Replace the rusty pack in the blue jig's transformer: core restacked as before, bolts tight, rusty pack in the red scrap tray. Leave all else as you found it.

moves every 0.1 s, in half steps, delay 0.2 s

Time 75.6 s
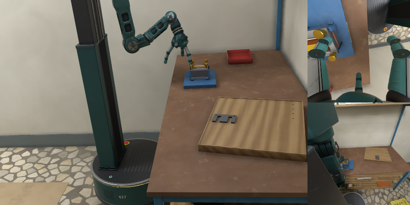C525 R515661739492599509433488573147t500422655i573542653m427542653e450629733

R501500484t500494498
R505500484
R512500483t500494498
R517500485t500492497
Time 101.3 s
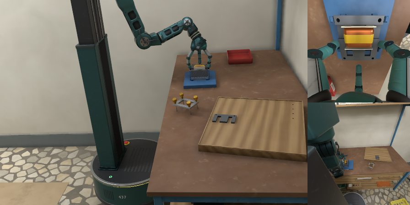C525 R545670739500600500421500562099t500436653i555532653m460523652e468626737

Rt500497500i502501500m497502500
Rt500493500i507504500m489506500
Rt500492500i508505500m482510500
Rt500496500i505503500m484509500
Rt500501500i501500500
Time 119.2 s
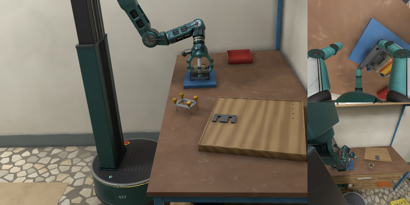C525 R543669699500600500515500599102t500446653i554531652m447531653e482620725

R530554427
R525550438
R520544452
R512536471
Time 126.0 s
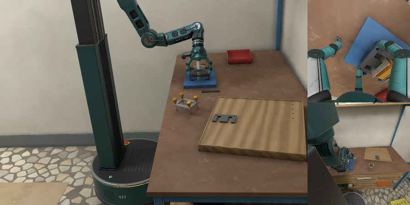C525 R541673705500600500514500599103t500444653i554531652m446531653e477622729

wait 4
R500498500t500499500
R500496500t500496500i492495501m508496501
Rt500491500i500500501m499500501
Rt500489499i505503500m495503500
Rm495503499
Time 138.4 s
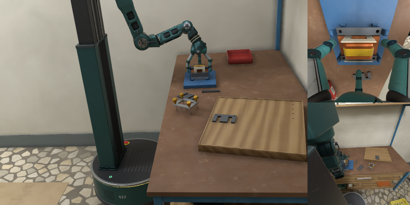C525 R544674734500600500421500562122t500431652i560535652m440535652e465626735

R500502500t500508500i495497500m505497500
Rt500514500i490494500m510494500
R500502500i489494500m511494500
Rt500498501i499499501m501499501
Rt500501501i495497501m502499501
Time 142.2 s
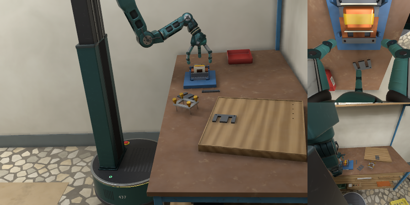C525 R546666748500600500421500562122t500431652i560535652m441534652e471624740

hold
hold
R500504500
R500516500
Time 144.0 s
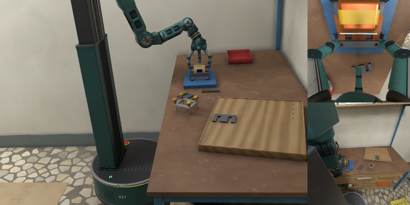C525 R546673748500600500421500561106t500437652i555532652m450529652e470625739

R500498500t500512501i484491500m514492499
R501488506i487492499
R503478519t500518499i483489498m510494498
R498484546500496500500i483489498
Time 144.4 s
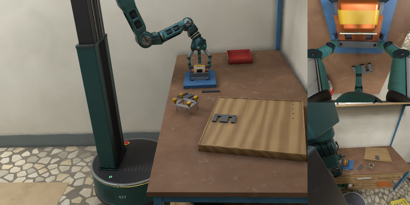C525 R546672749500600500421500561095t500436653i552530653m463521652e470625740

R490500574500492500500t500515500i484489499m503498500
R486516592499490503500t500511500i486491499m497502501
R485522599501488502500t500508500i488492500m493504501
R484526602500488500500t500506500i490493500m492504501
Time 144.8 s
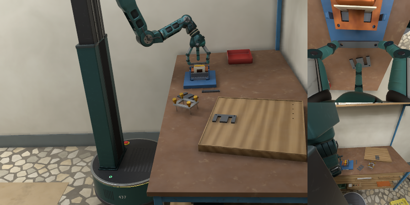C525 R545672763500600500418500557090t500438652i553530652m468519651e471624745

R485526599500488500500t500505500i492494500m493504501
R485526599502488499500i493494500
R485526599502486499500t500507500i491493500m499501500
R483526600500486500500t500512500i487490499m505497499
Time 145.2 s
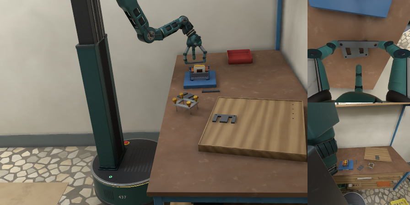C525 R542677784500600500413500550098t500436652i553530652m459523652e474621753

R485526599500488500500t500516500i482488499m510495498
R485526590503490501500i482487499
R488524575503490501500t500512501i486489500m502499500
R494524546t500509501i489491500m496502501
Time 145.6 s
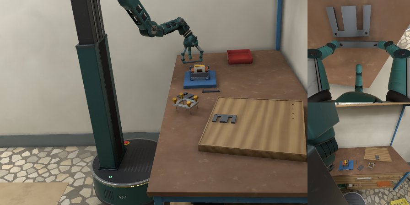C525 R538683805500600499409500541091t500437652i552530652m467519651e477615766

R498524519t500507500i491492500m493504501
R499516503t500506500i492493500m493504501
R500504500t500505500i493494500m494503500
Ri494494500
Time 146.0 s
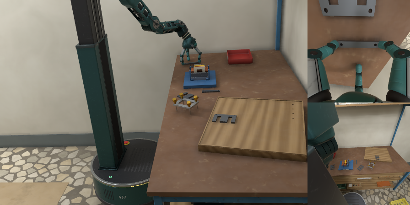C525 R538688811499600500408499539096t500437652i553530652m462522652e480611771

Rt500510501i490491500m502499500
Rt500514500i485488499m508496499
Rt500516500i482487499m510494499
Rt500512500i486490499m506497499
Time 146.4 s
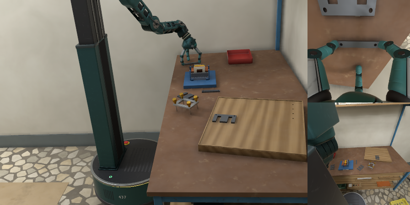C525 R538688811499600500408499539096t500437652i553530652m461522652e480611771

Rt500503500i495497500m497501500
R500498500t500499500i501500500m493504501
Rt500498500i501501500m492505501
Rt500498500i502501500
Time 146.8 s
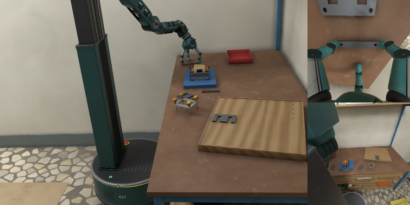C525 R538688811499600500408499539095t500436652i554531652m464521651e480611771

Rt500498500i502501500m495503500
Rt500495500i505503500m493504500
Rt500492500i508505500m484509500
Rt500495500i506504500m483510500
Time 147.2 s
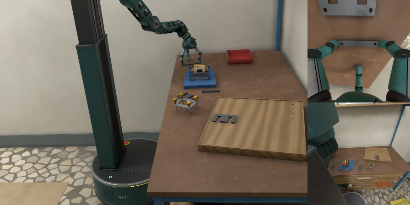C525 R538688811499600500408499539105t500433652i556533652m457525652e479611771

Rt500500501i502501500m488507500
Rt500503500i498499500
hold
R499496498
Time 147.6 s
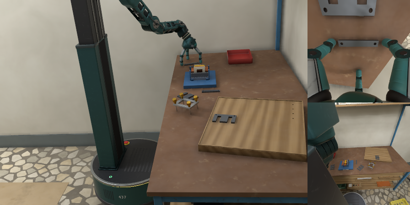C525 R538688811499600500408499539122t500430653i561535652m441534652e480611771

R501480493
R504464480500502500500
R507460447500506500500
R511466414500510500500
R513470397500512500500
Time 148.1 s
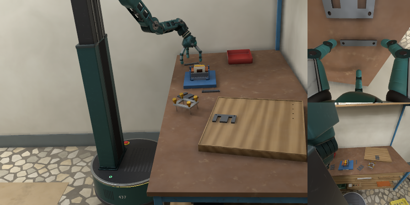C525 R538683808500600500408500540121t500431652i560535652m441534652e477615766

R515470392498514501500
R515470392498514501500
R516470394498512501500
R516470394498512501500
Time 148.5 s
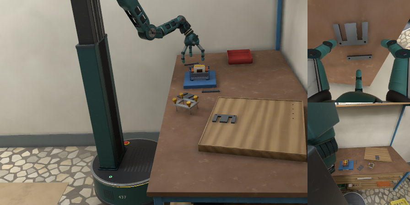C525 R541676787500600500412499548121t500431652i560535652m441534652e473621753

R516470394499514498500
R514472394499512498500
R514472399498512501500
R512482418498510501500
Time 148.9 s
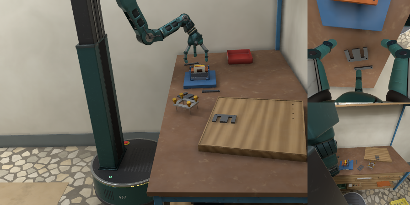C525 R544669764500600501417500556121t500431652i560535652m441534652e471624744

R509492442498508501500
R504498469
hold
R500500500499500498500
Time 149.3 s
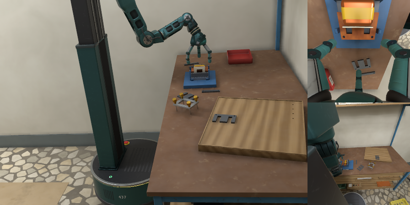C525 R546666748499600500421499562121t500431652i560535652m441534652e471624740

hold
R500500500
hold
hold
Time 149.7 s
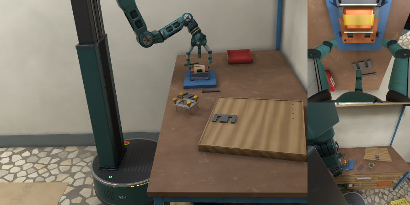C525 R546666747500600500421500562121t500431652i560535652m441534652e471624740

R500520500
R500538500
R497542499
R500534500
R500520500
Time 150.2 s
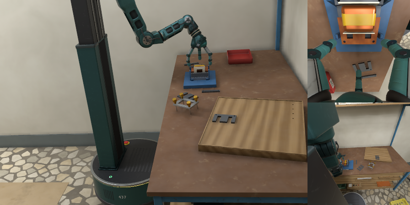C525 R546671747500600500421500562121t500431652i560535652m441534652e470625739

hold
hold
hold
R500502500t500506500i494497500m506497500
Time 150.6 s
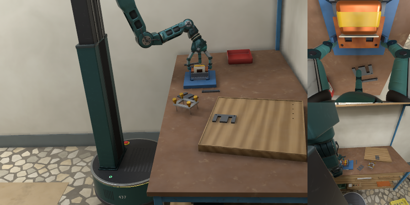C525 R546675747500600500421500562121t500431652i560535652m441534652e469625739

Rt500512500i490494500m510494500
R500502500t500512500i489494500m511494500
Rt500505500i499500500m505497500
Rt500496501i497498501
Rt500500501i492495501m504497501
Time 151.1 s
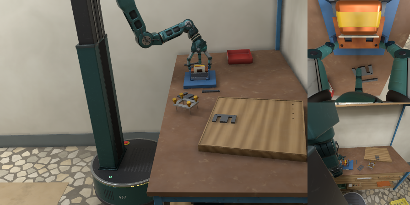C525 R546675747500600500421500562105t500438652i555532652m450529652e469625739

Rt500505501i486492501m509495500
Rt500509500m511494500
Rt500511500i485491499m511494499
R501498502t500513500
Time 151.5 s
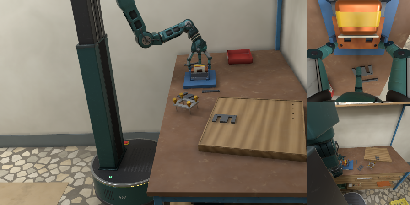C525 R546675747500600500421500562100t500436653i553530653m456525653e469625739

R502498508i485491499
R503498514t500512500
R502498513t500510500i488492500m499500500
Rt500508500i490493500m496502500
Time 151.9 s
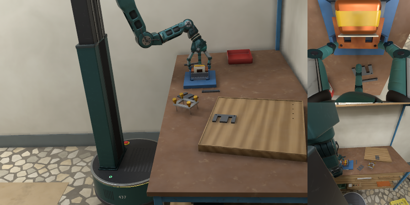C525 R546675748500600500421500562093t500437653i552530653m464521652e470625740

Rt500506500i492494500m495503501
Rt500505500i493494500m494503501
Rt500505500i494495500m498501500
Rt500502500i498498500m502499499
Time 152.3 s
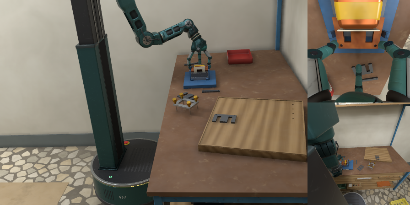C525 R546675750500600500421500562096t500436652i553530653m461523652e470625740

R502496499t500499500i501500500
Rm501499500
Rt500498500i501501500m499501500
Rt500497500i501501500m498501500
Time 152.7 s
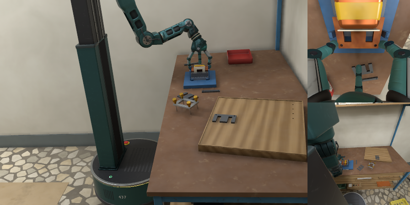C525 R547675750500600500421500562098t500435652i555532652m461522652e470625740

Rt500495500i504503500m494504500
Rt500493500i510506500m485509501
Rt500497500i508505500m482510501
Rt500501500i503502500m486508500
Ri498499500
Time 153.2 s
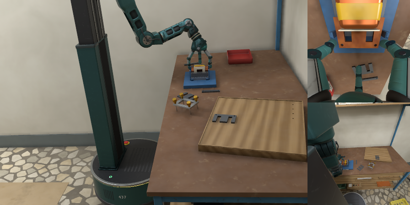C525 R547674750500600500421500562115t500429652i562536653m451528653e470625740

R499500498t500502500i496498500
R498502492i496498500
R497502486
R496502488
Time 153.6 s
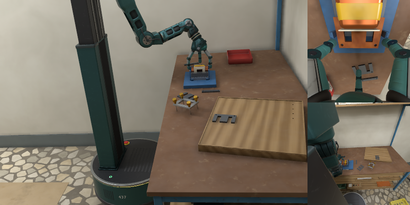C525 R547674749500600500421500562121t500431652i561535653m441534652e470625740

hold
R500500500
hold
Rt500502500i498499500m503498500
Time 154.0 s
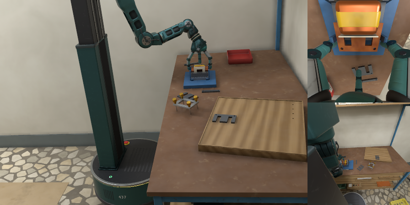C525 R546675748500600500421500562120t500431652i559534653m441534652e469625739

Rt500508500i493496500m508496500
R500502500t500511500i490494500m511494500
Rt500510500i490494500m511494500
Rt500502501
Rt500517500i474485498m522487497
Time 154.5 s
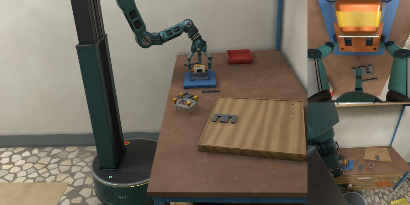C525 R546675747500600500421500562104t500437652i554531652m451528652e469625739

Rt500532497i458476491m536479490
Rt500538494i453473486m538478486
Rt500540493i450471482m528484487
Rt500545490i450471481m513493494
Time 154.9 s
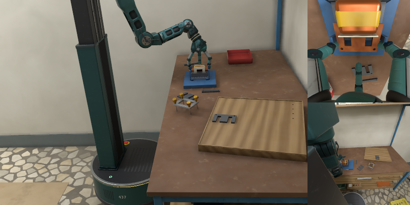C525 R546675748500600500421500562077t500438653i551530653m484509645e469625739

Rt500539493i455473486m497502504
Rt500533496i461477491m487508509
Rt500526498i468481494m482511510
Rt500522499i473484496m483510507
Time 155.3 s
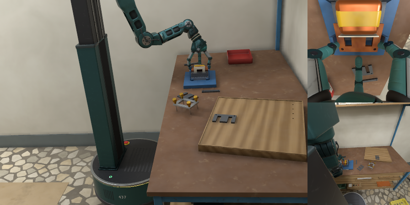C525 R546675748500600500421500562072t500439652i552530652m490506643e469625739

Rt500520499i474484497
Rt500523499i471483496m497502500
Rt500529497i463478492m508495496
R501500506t500535495i457475488m515491492
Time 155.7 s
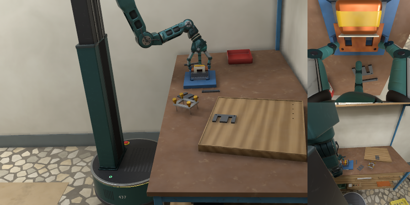C525 R546675748500600500421500562084t500439652i553531652m475515650e469625739

R502500513t500536494i455474487m514492493
R502500517t500535495i456474488m507496497
R502498517t500532496i459476490m498501502
R503498514t500529497i463478492m492504505
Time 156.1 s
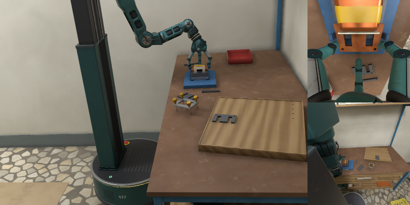C525 R547675750500600500421500562073t500439652i553530652m489506643e470625740

R503498514t500526498i466480494m490506505
R501498515t500524498i468481495m491505503
R502498517i469482495
R505498518t500526498i467480494m500500499
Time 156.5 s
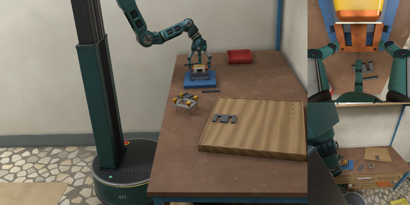C525 R547675753500600500421500562080t500439652i553531652m480512648e471624741

R503496519t500530496i462478491m506496497
R502496521t500533495i458475489m510494495
R502496521t500534495i457475489
R502496513t500533496i458476490m503498499
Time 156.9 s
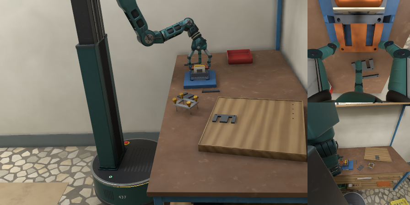C525 R548675757500600500421500562077t500439652i553531652m483510646e473623743

Rt500531496i460477491m498501502
Rt500529497i463478492m495503503
Rt500527497i464479493m494503503
Rt500526498i466480494
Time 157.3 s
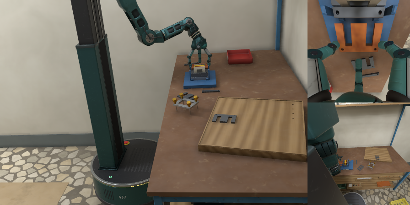C525 R548675759500600500421500562076t500439652i553531652m485509646e473623744

Rm496502502
R500488500m499501501
R500472500t500528497i464479493m501499499
R500454500
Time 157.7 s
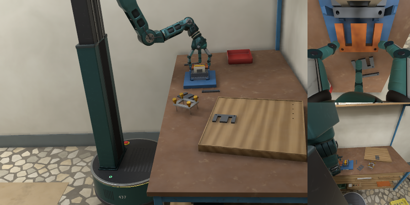C525 R548674759500600500421500562080t500439652i553531652m480512648e473623744

R500442500
R500438500t500529497i463479492m501499499
R500440500i462478492m502499500
R500448500
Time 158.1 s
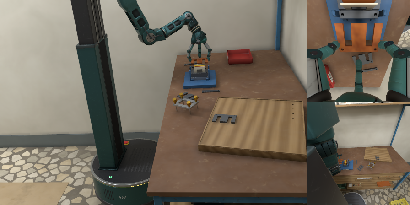C525 R548663759500600500421500562079t500439652i553531652m482511647e475622744

R500460500m501499500
R498476501
R497490499t500527497i464480493m498501500
R500496500i465480494m497502501
